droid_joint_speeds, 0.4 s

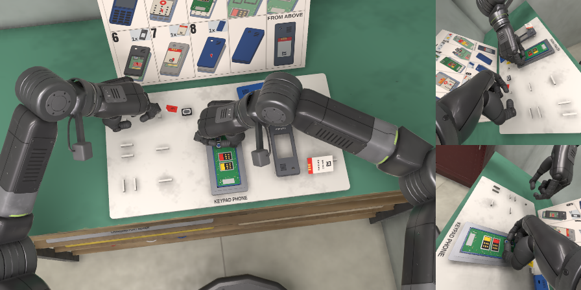R joints 94 26 -77 88 97 -65 -13, 524 13 22, -9 1 -100, 27 96 -1, 0, tips 17 35 107, 19 54 108, 7 44 68, -10 42 60, -22 40 55. L joints 85 38 -48 82 94 -89 -34, 571 170 85, 0 0 -100, -26 96 0, 8, tips 18 -30 107, 18 -63 108, 7 -43 74, -10 -41 66, -21 -39 60. Torso joints 171. Base. Camera 250 44 892, 30 -3 -95, -13 -99 -1

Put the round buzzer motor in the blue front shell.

[0.00, 0.00, 0.00, 0.00, 0.00, 0.00, 0.00, 0.96, 0.000, -0.013, 0.003, 0.000, 0.011, 0.003, 0.000, 0.000, 0.000, 0.000, 0.000, 0.000, 0.000, 0.000, 0.000, 0.00, 0.00, 0.00, 0.00, 0.00, 0.00, 0.00, 0.92, 0.000, 0.000, 0.000, 0.000, 0.000, 0.000, 0.000, 0.000, 0.000, 0.000, 0.000, 0.000, 0.000, 0.000, 0.000, 0.000, 0.000, 0.000, 0.000]
